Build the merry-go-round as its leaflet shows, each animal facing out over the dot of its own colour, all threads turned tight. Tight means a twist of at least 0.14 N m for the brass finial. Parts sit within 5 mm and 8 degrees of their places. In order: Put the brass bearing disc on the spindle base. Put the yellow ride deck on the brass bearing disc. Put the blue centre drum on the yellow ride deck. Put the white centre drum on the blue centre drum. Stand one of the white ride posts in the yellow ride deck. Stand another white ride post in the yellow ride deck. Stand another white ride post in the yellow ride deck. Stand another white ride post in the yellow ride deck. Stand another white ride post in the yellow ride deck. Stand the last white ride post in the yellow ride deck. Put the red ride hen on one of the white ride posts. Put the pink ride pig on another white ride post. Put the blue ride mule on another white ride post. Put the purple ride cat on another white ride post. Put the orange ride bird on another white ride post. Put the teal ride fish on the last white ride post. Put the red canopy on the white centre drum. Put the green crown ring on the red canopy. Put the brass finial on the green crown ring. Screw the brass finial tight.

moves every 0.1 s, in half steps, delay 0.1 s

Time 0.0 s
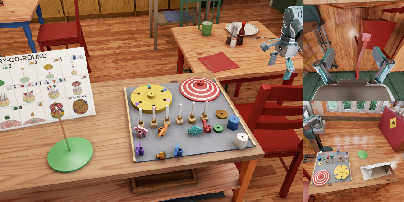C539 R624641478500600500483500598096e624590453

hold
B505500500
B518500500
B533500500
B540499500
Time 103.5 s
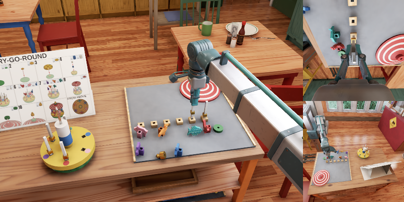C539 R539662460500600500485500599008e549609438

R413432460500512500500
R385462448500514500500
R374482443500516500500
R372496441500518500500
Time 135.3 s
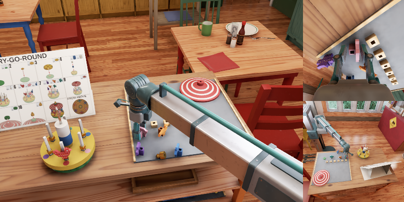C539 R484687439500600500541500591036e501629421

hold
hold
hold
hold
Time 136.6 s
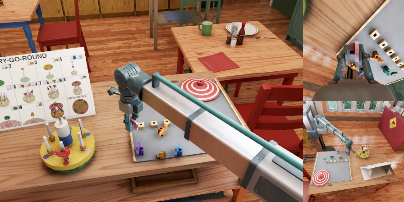C539 R475671434500600500564500577024e494616417

R402438445498588500500
R400438445500588502500
R402438445500588502500
R400438445500588502500
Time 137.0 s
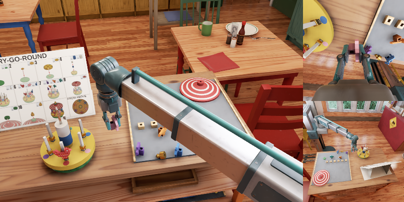C539 R459661426500600500593500538024e479607410

R402438447500586500500
R405440449498584500500
R417448454498574500500
R432460463500560502500
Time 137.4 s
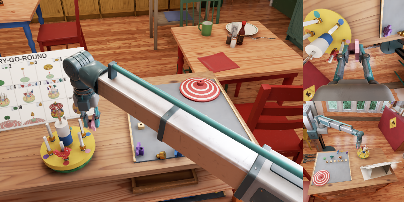C539 R443651417500600500600500490024e464598403

R454482475500542502500
R471502484500526500500
R485510491500514500500
hold
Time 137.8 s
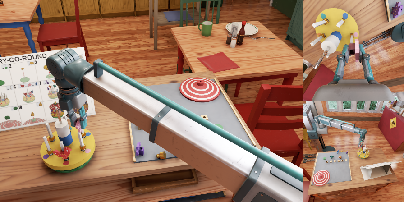C539 R435648413500600500594500467024e456594399

hold
hold
R500502500
R500506500
R500510498
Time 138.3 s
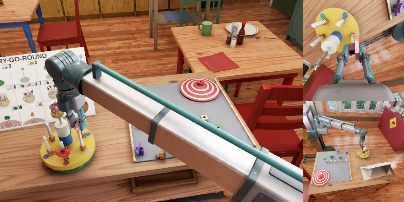C539 R435648413500600500594500465024e455595398

R498514498
R498514498
R498514498
R498514498
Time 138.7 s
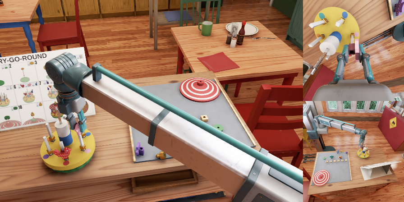C539 R434650412500600500594500465024e455597398

R500514498
R500516500
R500516500
R500514500
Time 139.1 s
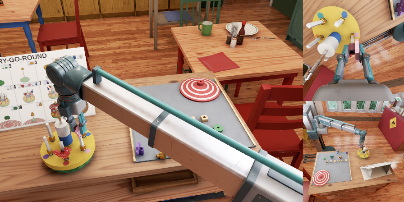C539 R434653412500600500594500465024e455599398

hold
hold
hold
R500516500
R500532500
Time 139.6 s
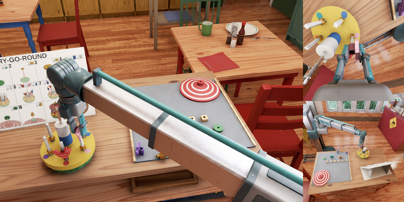C539 R434654412500600500594500465024e455600398

R500552500
R500562500
R500562500
R500554500
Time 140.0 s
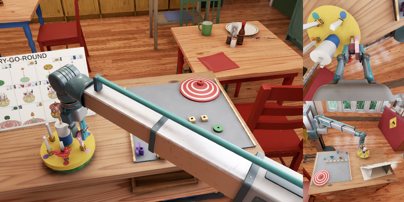C539 R434661412500600500594500465024e455606398

R500538500
R500524500
R500514500
hold
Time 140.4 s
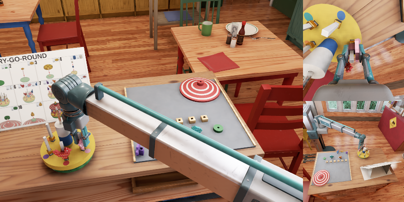C539 R434668412500600500594500465024e455613398

hold
hold
R500500500500502500510
hold
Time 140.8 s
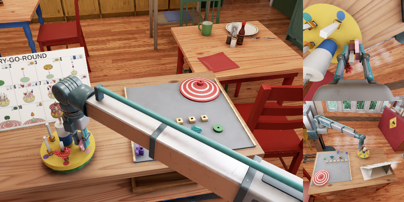C539 R434669412500600500594500465024e455614398

hold
hold
R500490500
R500472500
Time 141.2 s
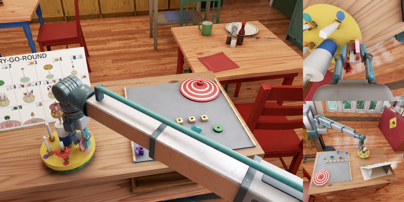C539 R434669412500600500594500465034e455614398

R500442500
R500412500
R508392501500490500500
R524384502500474500500
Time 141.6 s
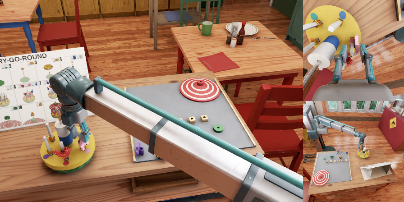C539 R434659412500600500594500465034e455607398

R544408503500454500500
R564448503500434500500
R578490504500420500500
R584514504500412500500
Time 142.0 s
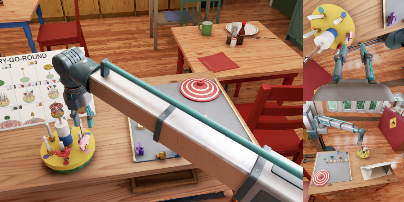C539 R441646412500600500600500490034e460593398

R586524504500408498500
R586528504500408498500
R586530504500408498500
R584530504500408500500
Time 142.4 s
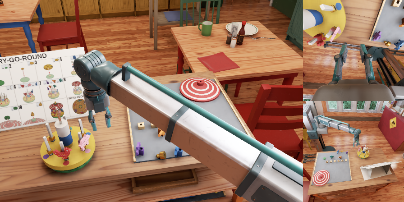C539 R455649413500600500591500541034e473596398

R586528504500408500503
R586528502500408500500
R586528502500408498500
R586528504500408498500
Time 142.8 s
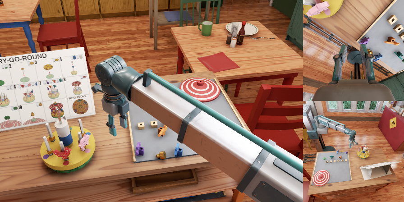C539 R469654413499600500559500581037e487600397

R586528504500408498500
R586528504500410500500
R586528504500410500500
R586528504500408500500
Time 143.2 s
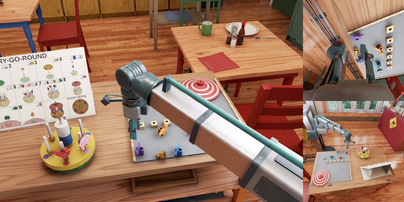C539 R483659414500600500512500599037e500604397

R586528504500408498500
R586528504500408498500
R586528504500408500500
R586528504500408500500
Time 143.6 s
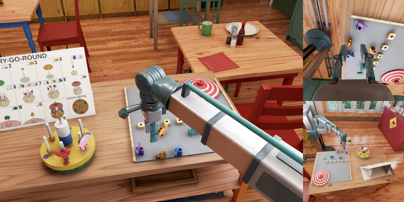C539 R498663415500600500461500592037e513609396

R586528504500408500500
R586528504502408500500
R582526504500414500500
R574524503500422498500
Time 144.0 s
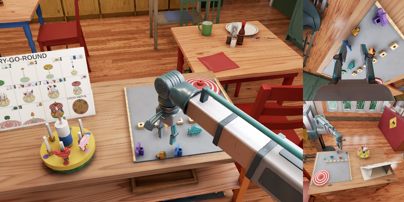C539 R512668415500600500421500561037e526613396

R558526502500438498500
R538530501502458498500
R520528499500478500500
R508518501500490500500
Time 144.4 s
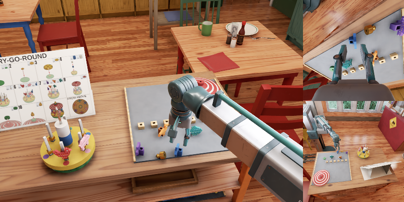C539 R521672415500600500405500531037e535616395

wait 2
R500500500
hold
R500504500
R500516500
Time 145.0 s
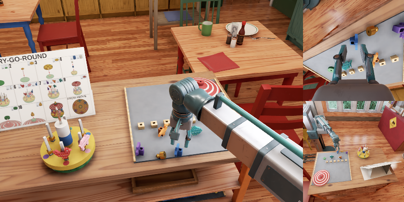C539 R521674415500600500404500528037e536618395

R498534500
R498552500
R498562500
R500556500
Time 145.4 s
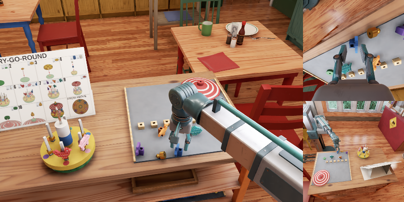C539 R521680415500600500404500529037e536622395

R500544500
hold
R500512500
hold
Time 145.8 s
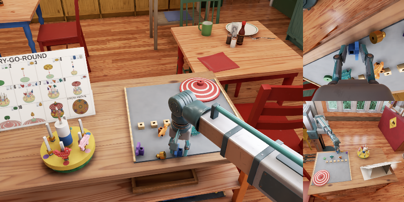C539 R521687415500600500404500529037e536629395

R500502500500500500477
hold
hold
hold
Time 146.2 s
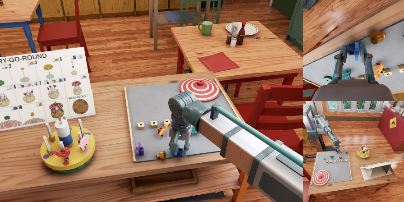C539 R521687415500600500404500529028e536629395

hold
hold
hold
hold
R500480500
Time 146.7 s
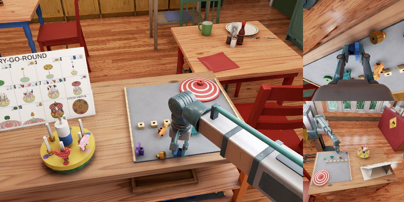C539 R521687415500600500404500529024e536629395

R496458502500502500500
R480436505500514500500
R455426507500532500500
R421432512500554500500
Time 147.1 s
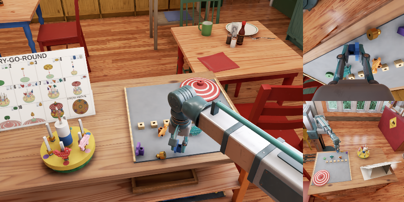C539 R520680416500600500405500532024e535625395

R395442516500572500500
R376452519500584500500
R368454519500590500500
R366454518500592500500
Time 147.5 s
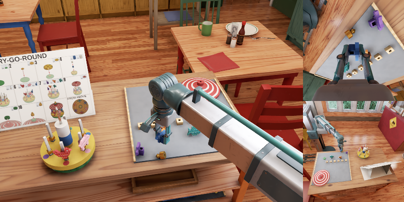C539 R503670419500600500425500566024e522616399

R366452520500592502500
R366452520500594502500
R366452520500594502500
R366454520500594500500
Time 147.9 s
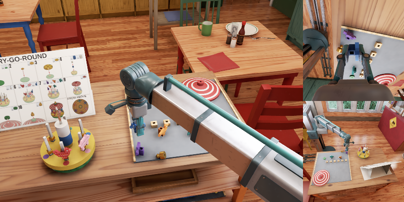C539 R481663422500600500468500595024e501609404

R366454520500594500500
R366452520500594500500
R366452520500594502500
R366454520500592502500
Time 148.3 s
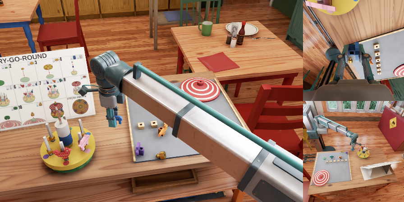C539 R459655425501600500521500598024e480602409

R370456519500590502500
R385460516500580500500
R405468513500568500500
R433488509500548500500
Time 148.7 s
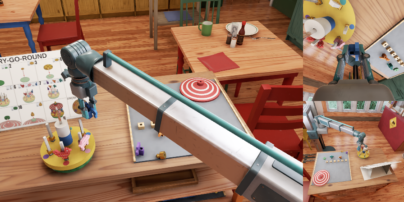C539 R439648429500600500564500577024e460595413

R457506507500530502500
R480514505
hold
hold
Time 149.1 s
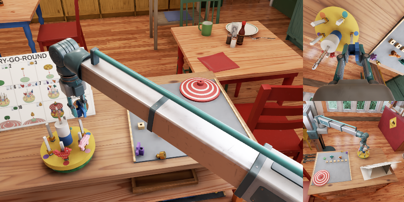C539 R432648430500600500577500564024e452594415

hold
R500500500
R500504500
R498510500500502500500
R498514498
R498516498
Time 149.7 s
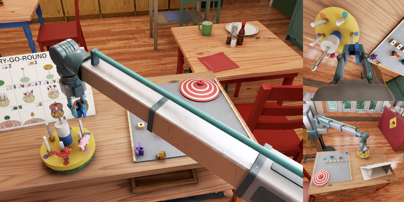C539 R432649430500600500577501564024e451595415

R498514498502502500500
R498514500
R498514500
R500516500
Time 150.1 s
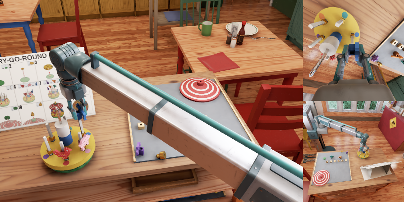C539 R431651430500600500578500563024e451598414

R500516500
R500516500
R500512500
hold
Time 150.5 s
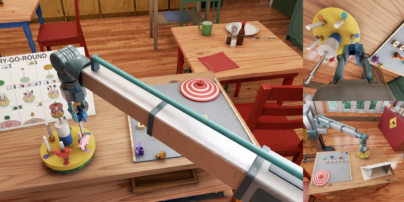C539 R431654430500600500578500563024e451600414

hold
hold
R500514500
R500532500
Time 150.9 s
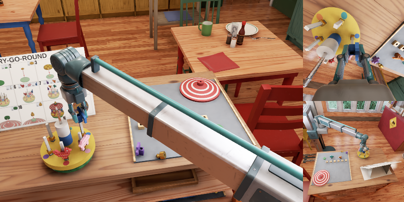C539 R431655430500600500578500563024e451601414

R500552500
R500564500
R500562500
R500554500
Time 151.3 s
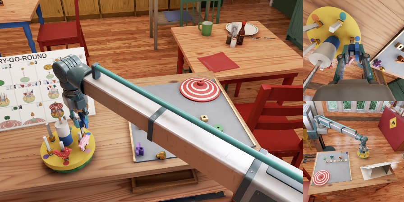C539 R431663430500600500578500563024e451606414

R500536500
R500526500
hold
hold
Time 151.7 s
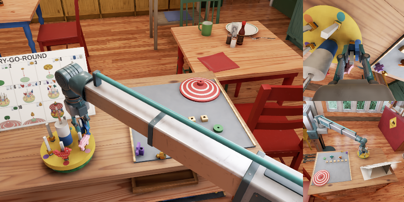C539 R431669430500600500578500563024e451613414

hold
hold
R500500500500500500510
hold
hold
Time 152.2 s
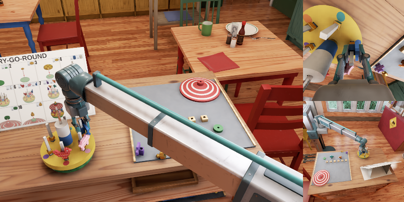C539 R431669430500600500578500563024e451614414

hold
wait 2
R500492500
R500474500
R500444500
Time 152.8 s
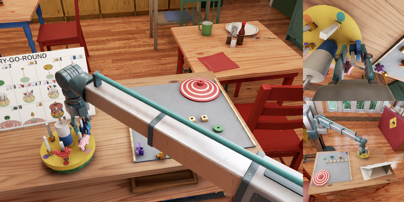C539 R431669430500600500578500563034e451614414

R500414500
R510396497500506498500
R531394492500516500500
R561422486498528500500
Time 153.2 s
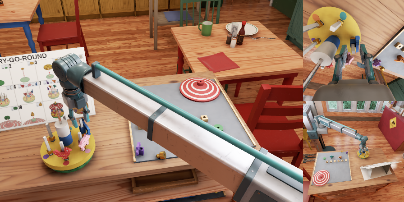C539 R431658430500600500578500563034e451603414

R590472480498540500500
R610518476500550500503
R620550473500554500500
R624560471500556500500
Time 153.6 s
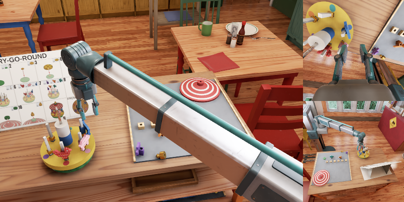C539 R443650427500600500589500546034e463596411

R624564473500556500500
R624566473500558500500
R624566473500556498500
R618562474500554500500
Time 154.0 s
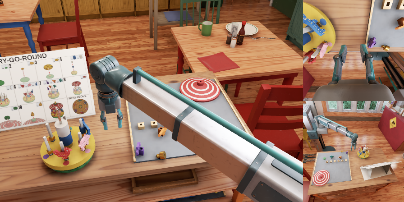C539 R464660422500600500599500516037e483606405

R606556478500548500500
R582550480500538500500
R553544488500524500500
R529536492500512498500
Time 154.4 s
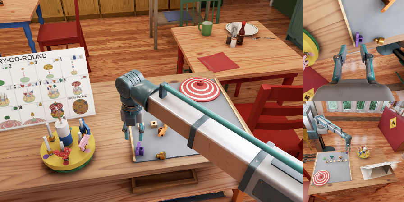C539 R482670418499600500599501488037e500614400

hold
hold
hold
hold
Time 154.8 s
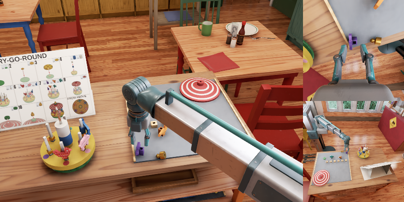C539 R485674417500600500598500482037e503618399

R500514500
R500528500
R500544500
R500550500
R500544500
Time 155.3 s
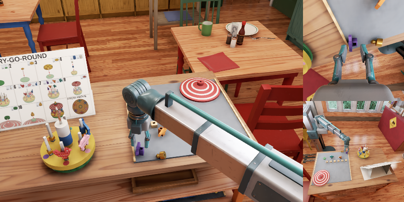C539 R485678417500600500598500482037e503621399

R500532500
R500520500
hold
hold
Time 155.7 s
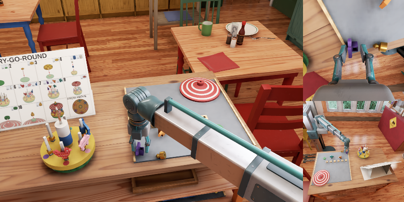C539 R485684417500600500598500482037e503626399

R500500500500500500477
hold
hold
hold
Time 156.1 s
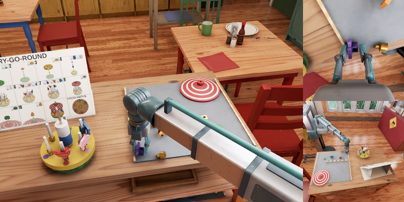C539 R485684417500600500598500482027e503627399

hold
hold
hold
hold
R498480500
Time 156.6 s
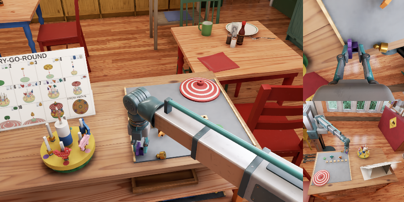C539 R485684417500600500598500482024e503627399

R496456498
R486424493500496500500
R471406486500490500500
R440406474500480500500
